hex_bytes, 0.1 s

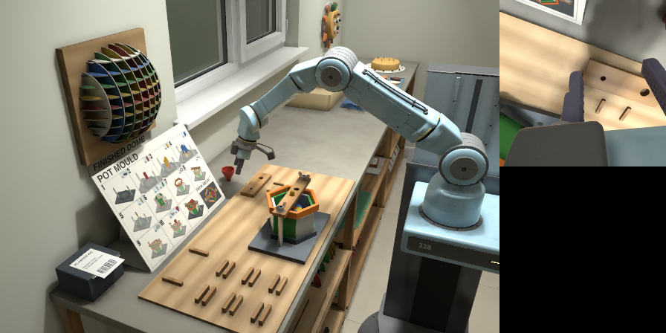R -53 673 1296, -28 96 -3, -10 0 100, 58. Base. Camera 784, -1 45 89, 100 2 0

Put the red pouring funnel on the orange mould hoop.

83392E87E7FF84C80830F800800800
